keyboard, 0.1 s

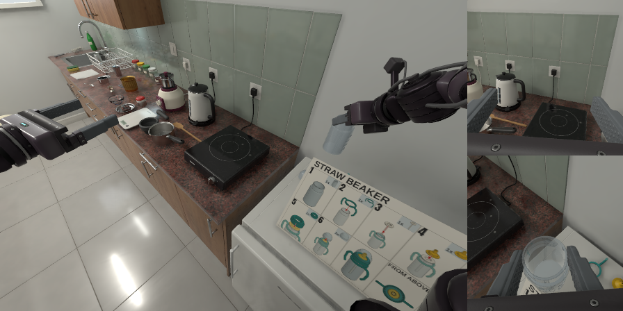R 314 288 448, -6 68 73, 100 0 8, 50. L -305 211 361, 46 7 89, 89 5 -46, 110. Base. Camera 699, 0 68 73, 100 0 0

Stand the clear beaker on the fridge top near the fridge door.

R> a15 f1 s3 q4 x10
